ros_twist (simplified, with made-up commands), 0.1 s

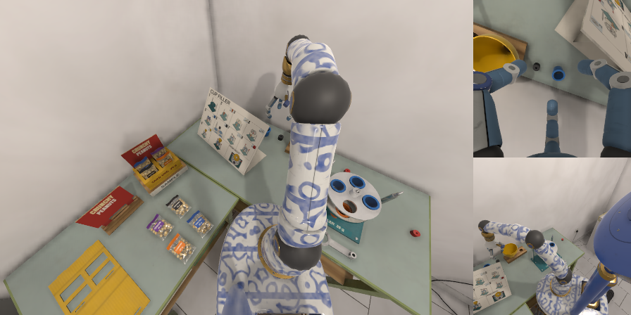R 576 -35 290, 1 1 -100, 63 78 1, 75, tips 0 -46 146, 40 23 146, -39 23 146. Base. Camera 12 152 756, 57 1 -82, 1 -100 0

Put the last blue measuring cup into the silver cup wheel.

twist: {linear: {x: 0.200, y: 0.027, z: -0.201}, angular: {x: 0.01, y: -0.02, z: 0.03}}
gripper: {position: 0.076}
thumb: {thumb_x: 0.000, thumb_y: 0.000, thumb_z: 0.000}
index: {index_x: 0.000, index_y: 0.000, index_z: 0.000}
middle: {middle_x: 0.000, middle_y: 0.000, middle_z: 0.000}
cmd_vel: {linear: {x: 0.000, y: 0.000}, angular: {z: 0.00}}
